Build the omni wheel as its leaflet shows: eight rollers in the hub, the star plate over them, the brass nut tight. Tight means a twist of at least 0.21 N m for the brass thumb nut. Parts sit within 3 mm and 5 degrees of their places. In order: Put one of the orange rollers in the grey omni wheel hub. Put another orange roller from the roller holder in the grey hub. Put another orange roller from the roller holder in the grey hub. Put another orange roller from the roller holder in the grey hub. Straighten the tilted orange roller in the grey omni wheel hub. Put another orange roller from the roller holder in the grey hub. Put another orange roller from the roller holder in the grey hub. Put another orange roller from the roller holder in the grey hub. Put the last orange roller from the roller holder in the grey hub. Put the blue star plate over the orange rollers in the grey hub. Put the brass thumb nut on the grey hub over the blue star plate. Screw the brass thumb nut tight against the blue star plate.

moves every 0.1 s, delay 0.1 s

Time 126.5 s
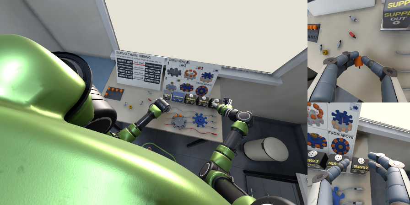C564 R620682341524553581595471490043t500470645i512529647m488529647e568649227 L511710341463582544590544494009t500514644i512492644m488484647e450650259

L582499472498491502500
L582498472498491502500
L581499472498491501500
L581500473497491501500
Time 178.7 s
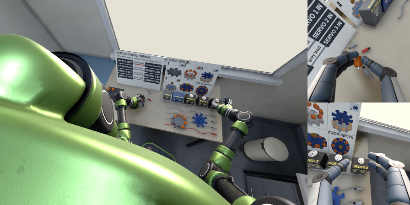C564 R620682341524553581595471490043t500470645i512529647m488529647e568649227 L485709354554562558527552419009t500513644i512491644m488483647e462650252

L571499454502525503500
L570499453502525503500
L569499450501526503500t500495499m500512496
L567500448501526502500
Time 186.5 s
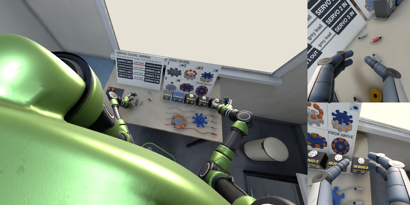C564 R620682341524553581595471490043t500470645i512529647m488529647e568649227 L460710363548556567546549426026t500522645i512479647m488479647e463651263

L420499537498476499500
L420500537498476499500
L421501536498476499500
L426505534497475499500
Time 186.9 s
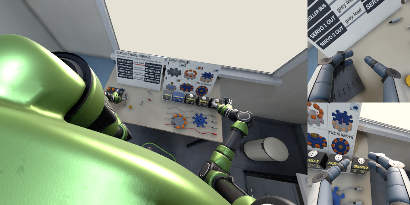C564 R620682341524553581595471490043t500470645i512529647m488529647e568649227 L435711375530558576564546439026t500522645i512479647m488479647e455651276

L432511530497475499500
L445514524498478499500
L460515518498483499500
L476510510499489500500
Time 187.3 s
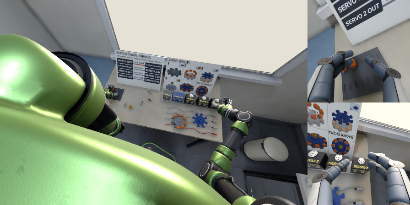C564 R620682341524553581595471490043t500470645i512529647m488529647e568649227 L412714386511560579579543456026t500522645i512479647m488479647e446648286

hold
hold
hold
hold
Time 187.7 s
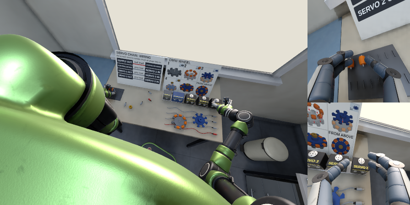C564 R620682341524553581595471490043t500470645i512529647m488529647e568649227 L406716389504560580583543464026t500522645i512479647m488479647e443647289

hold
hold
L501499499
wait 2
L502504502
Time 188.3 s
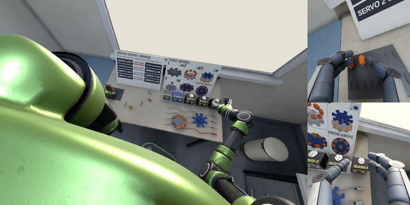C564 R620682341524553581595471490043t500470645i512529647m488529647e568649227 L406716389503561580583543464026t500522645i512479647m488479647e443647289

L502509505500499500500
L502515507
L502519507
L501517505
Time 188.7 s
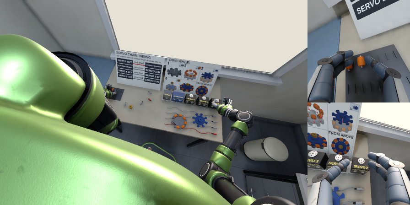C564 R620682341524553581595471490043t500470645i512529647m488529647e568649227 L406720390503561580583543464026t500522645i512479647m488479647e442647290

L501512502
hold
hold
hold
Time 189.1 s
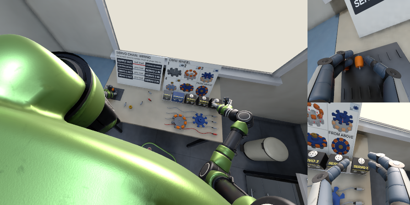C564 R620682341524553581595471490043t500470645i512529647m488529647e568649227 L407724392503561580583543465026t500522645i512479647m488479647e440646293

hold
Lt500496500i500505500m500505500
hold
Lt500496500i500505500m500505500
Lt500496501i500505500m500505500
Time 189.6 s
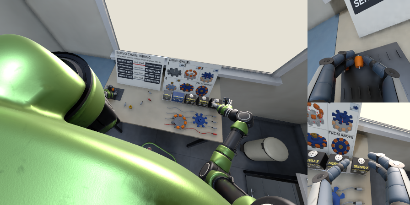C564 R620682341524553581595471490043t500470645i512529647m488529647e568649227 L407724392503561579583543465019t500519645i512483647m488482647e440646293

L500499499t500496501i500505500m500505500
Lt500496500m500501500
Lt500497498i500502499m500503498
Lt500494497i500503498m500506497
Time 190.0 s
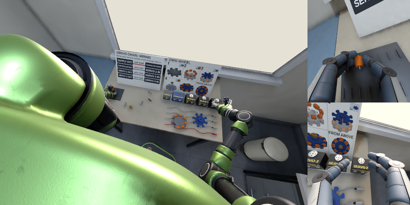C564 R620682341524553581595471490043t500470645i512529647m488529647e568649227 L407724392503561579583543465012t500516646i512488647m488484647e440646293

Lt500494497i500504498m500508497
Lt500493497m500509497
Li500503499
Li500503499m500510497
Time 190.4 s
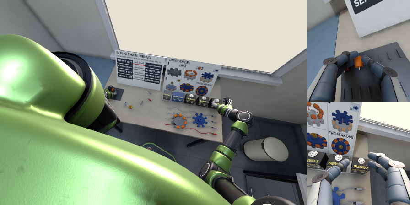C564 R620682341524553581595471490043t500470645i512529647m488529647e568649227 L407724392503561579583543465009t500514644i512491645m488484647e440646293

hold
hold
L501496499
L502491498500501500500
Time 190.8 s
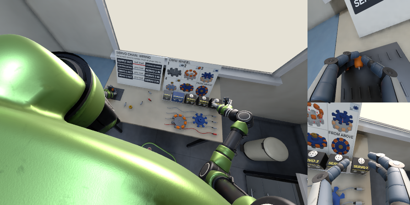C564 R620682341524553581595471490043t500470645i512529647m488529647e568649227 L407724392503561579583543465008t500514644i512493644m488484647e440646293

L505481496500504500500
L509467493501508500500
L520461486501514501500
L536464476502522502500
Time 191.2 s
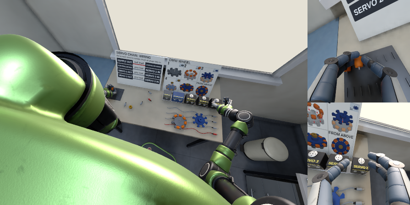C564 R620682341524553581595471490043t500470645i512529647m488529647e568649227 L409716390508560579580543459008t500514644i512493644m488484647e443647290

L551474466503528502500
L561485460503532502500
L565493457503533502500
L567498457503533502500m500511496
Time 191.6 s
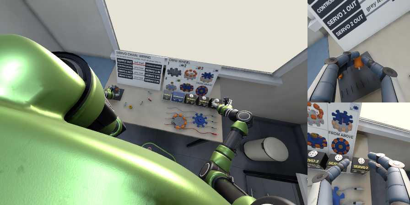C564 R620682341524553581595471490043t500470645i512529647m488529647e568649227 L424709381528559576565546440008t500514644i512494644m488484647e448649284

L568500457503533502500
L568500457503534502500
L568499457503534502500
L568499457503534502500
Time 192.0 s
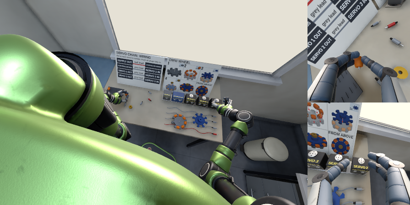C564 R620682341524553581595471490043t500470645i512529647m488529647e568649227 L447709367552558563538550422008t500514644i512494644m488484647e456651276

L568500457503533503500
L568500457503533503500
L568500458503533502500
L568499458502533502500
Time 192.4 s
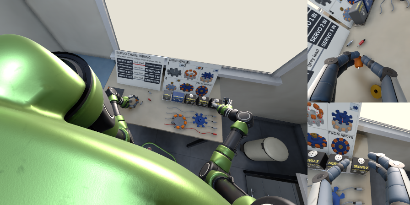C564 R620682341524553581595471490043t500470645i512529647m488529647e568649227 L469709353569559542506553416008t500514644i512494644m488484647e461651267

L568499458502533502500
L568499458502533502500
L568499458503533502500
L569500458503534502500
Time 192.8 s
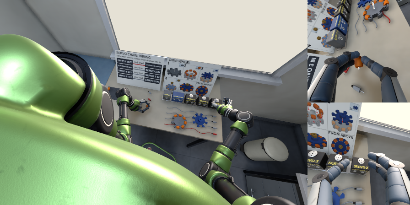C564 R620682341524553581595471490043t500470645i512529647m488529647e568649227 L491709340578560516474555420008t500514644i512494644m488484647e461651261

L569499459503534502500
L569499459503533502500
L570499459503533502500
L570499459503533502500
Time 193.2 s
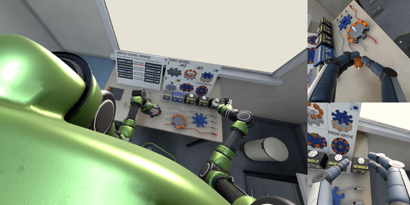C564 R620682341524553581595471490043t500470645i512529647m488529647e568649227 L513709326577563489446556437008t500514644i512494644m488484647e458651260

L567503461502533502500
L560509465502533502500
L547516473502530502500
L532522483502527502500
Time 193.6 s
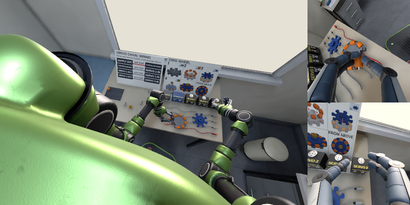C564 R620682341524553581595471490043t500470645i512529647m488529647e568649227 L535712312565566462424555466008t500514644i512494644m488484647e462651271

L518522491502520501500
L508518496501514501500t500495499m500512496
L503511498501508500500
hold
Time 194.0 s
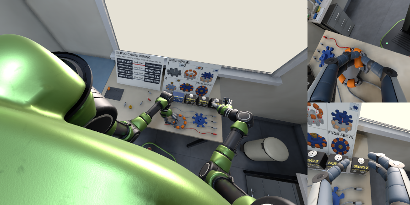C564 R620682341524553581595471490043t500470645i512529647m488529647e567649227 L540718309556567451418555481008t500515645i512494644m488485647e467651277

Lt500493498
hold
hold
hold
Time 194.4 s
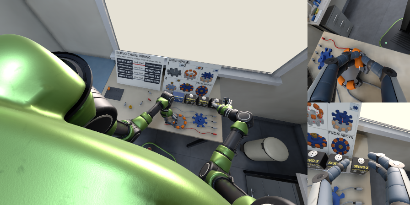C564 R620682341524553581595471490043t500470645i512529647m488529647e567649227 L540719309555567450418555483008t500515645i512494644m488485647e468650278

hold
hold
hold
hold
L498500500
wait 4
L499502497500501500500
L498505496
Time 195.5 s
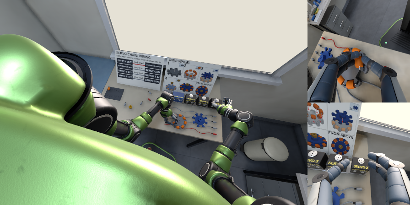C564 R620682341524553581595471490043t500470645i512529647m488529647e567649227 L540719310555567450418555483008t500515645i512494644m488485647e468650278

L499506496
L499506497500501500500
L500505498
L500505498499500499500
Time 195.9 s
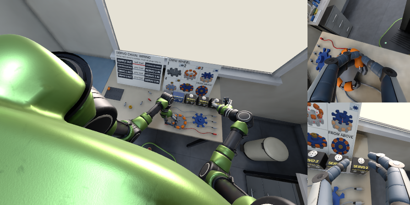C564 R620682341524553581595471490043t500470645i512529647m488529647e567649227 L540721309554567450418555484008t500515645i512494644m488485647e468650278

L499505499496500498500
L499506501493500496500
L498506502492500495500
L498506502492500496500
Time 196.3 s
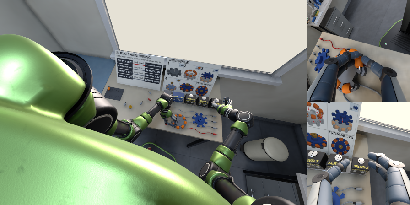C564 R620682341524553581595471490043t500470645i512529647m488529647e568649227 L540723308556564447419556482008t500515645i512494644m488485647e469650279

L498503501495500497500
hold
hold
hold
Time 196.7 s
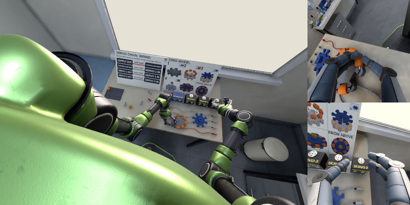C564 R620682341524553581595471490043t500470645i512529647m488529647e567649227 L539724309558558443421557478008t500515645i512494644m488485647e470650282

Lt500496499m500509497
Lt500499500m500503499
Lt500501500i500499500m500499500
Lt500502500i500498500m500498500
Lt500503499i500496500m500497499
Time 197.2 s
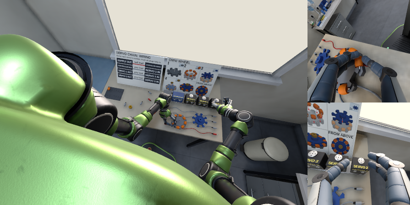C564 R620682341524553581595471490043t500470645i512529647m488529647e567649227 L539724309558558443421557478010t500516646i512494644m488484647e470650282

Lt500504500i500495501m500496500
Lt500505500i500490502m500495500
Li500490502m500497500
hold
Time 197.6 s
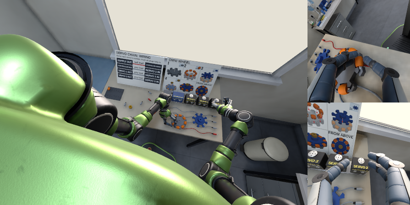C564 R620682341524553581595471490043t500470645i512529647m488529647e567649227 L539724309558558443421557478020t500520645i512486645m488479647e470650282

Li500495501
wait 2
Li500499500
L500496499
L499492499
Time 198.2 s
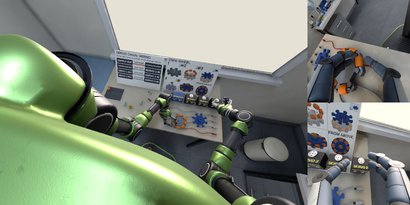C564 R620682341524553581595471490043t500470645i512529647m488529647e567649227 L539724309558558443421557478025t500522645i512480646m488479647e470650282

L498484500502499497500
L494476501504498495500
L484468506506492493500
L473466512507486493500
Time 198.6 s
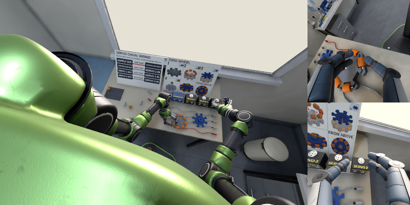C564 R620682340524553581595471490043t500470645i512529647m488529647e567649227 L539720309560558445422559479025t500522645i512479646m488479647e468650279

L462473517505478495500
L455484521503472497500
L452493523500469500500
L451498524499468501500
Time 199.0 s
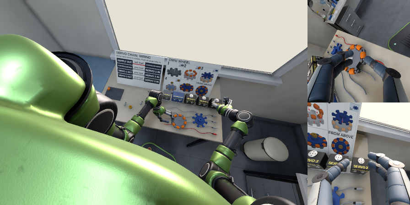C564 R620682341524553581595471490043t500470645i512529647m488529647e568649227 L529711315572557461431565468026t500522645i512479646m488479647e459651268

L452499524498467501500
L452500524498467501500
L452500523497467502500
L452500523497467502500
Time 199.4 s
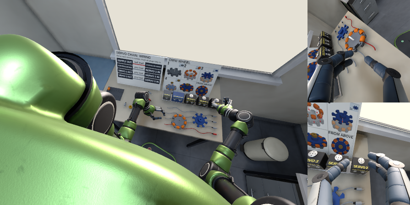C564 R620682341524553581595471490043t500470645i512529647m488529647e568649227 L514710323581557488447564445026t500522645i512479646m488479647e457650258

L452500524498467502500
L452500524498467501500
L451500525498468501500
L450500526498468501500
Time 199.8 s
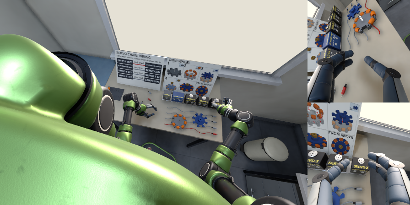C564 R620682341524553581595471490043t500470645i512529647m488529647e568649227 L497710333578559519472561426026t500522645i512479646m488479647e461649250

L448499528498467501500
L446500529498467501500
L443500530498467501500
L440500532498467500500
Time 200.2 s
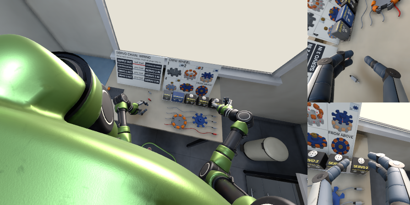C564 R620682341524553581595471490043t500470645i512529647m488529647e568649227 L482710341569560541496559420026t500522645i512479646m488479647e465649250

L437499534498467500500
L433499537499467499500
L431499538498468499500
L429499540498469498500
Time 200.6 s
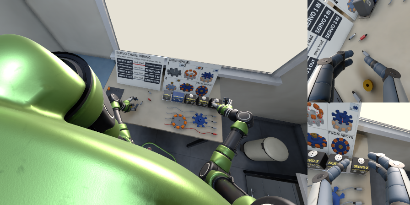C564 R620682341524553581595471490043t500470645i512529647m488529647e568649228 L462710353550561562526558422026t500522645i512479646m488479647e466650256

L428499540498471498500
L428499540498472497500
L428499540497474497500
L428498541496475496500
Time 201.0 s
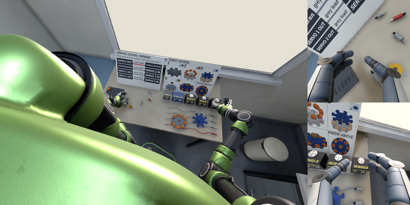C564 R620682341524553581595471490043t500470645i512529647m488529647e568649227 L436710368527561574554554436026t500522645i512479646m488479647e459651270

L427499541495476495500
L428501541495476494500
L432506539492478493500
L438511536490480492500
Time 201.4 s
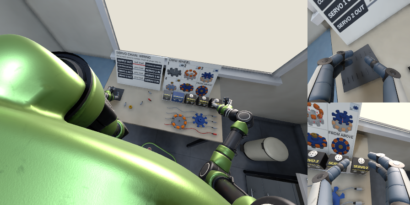C564 R620682341524553581595471490043t500470645i512529647m488529647e568649227 L416711379512564576570548448026t500522645i512479646m488479647e450650281

L450513528490484492500
L463512520491488493500
L479508511494493495500
hold
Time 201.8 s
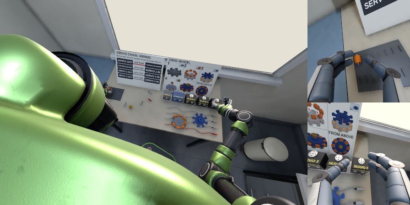C564 R620682340524553581595471490043t500470645i512529647m488529647e568649227 L397716390504571570584535459026t500522645i512479646m488479647e434642298

hold
hold
hold
L500499499
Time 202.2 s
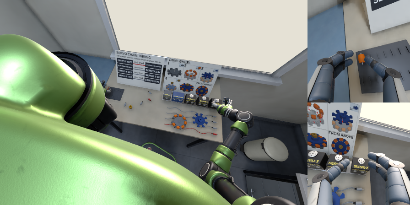C564 R620682341524553581595471490043t500470645i512529647m488529647e568649227 L396716391504573569585533460026t500522645i512479646m488479647e433642299

L500502501499500500500
L502506503
L503512505
L503517507499500501500
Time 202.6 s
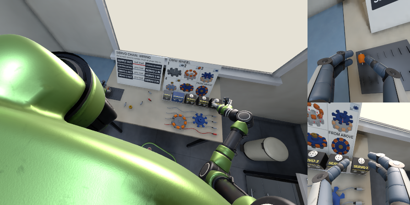C564 R620682341524553581595471490043t500470645i512529647m488529647e568649227 L396717392504573568585533460026t500522645i512479646m488479647e432641300

L503518506
L502515504
L501509502
hold
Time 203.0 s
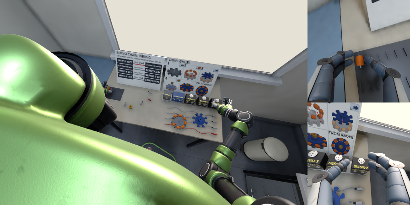C564 R620682341524553581595471490043t500470645i512529647m488529647e568649227 L396723394503574568585533459026t500522645i512479646m488479647e430639304

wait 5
L501499499
hold
Lt500501500
hold
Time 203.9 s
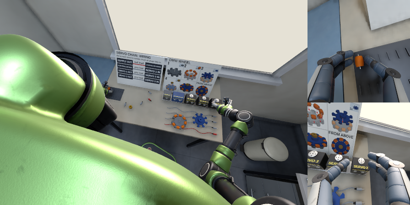C564 R620682341524553581595471490043t500470645i512529647m488529647e568649227 L397724394503574567585533459025t500522645i512479646m488479647e430638305

hold
Lt500496500i500504500m500505500
hold
Lt500496500i500504500m500505500
L500498498t500496500i500504500m500505500
Lt500496500i500504500m500505500
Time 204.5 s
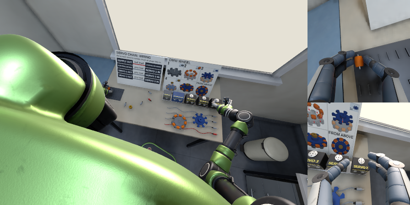C564 R620682341524553581595471490043t500470645i512529647m488529647e568649227 L397724394503574567585533459017t500518645i512483646m488483647e430639305

Lt500498500i500504500m500501500
Lt500498499i500501499m500503498
Lt500494497i500503498m500506497
Lt500492497i500504498m500509497
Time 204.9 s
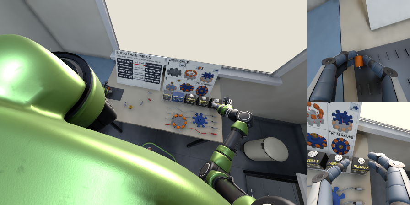C564 R620682341524553581595471490043t500470645i512529647m488529647e568649227 L397724394503574567585533459014t500516645i512487646m488484647e430639304

Lt500492497m500508497
Li500503499m500509497
Lm500510497
Li500502500
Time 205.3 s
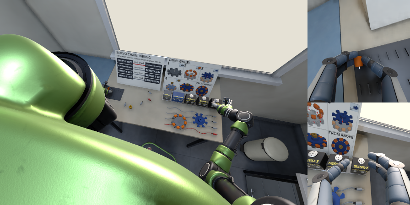C564 R620682340524553581595471490043t500470645i512529647m488529647e568649227 L397724394503574567585533459010t500514644i512490644m488484647e430639304

Lm500511496
L501496499
L502491499
L505481498500500499500
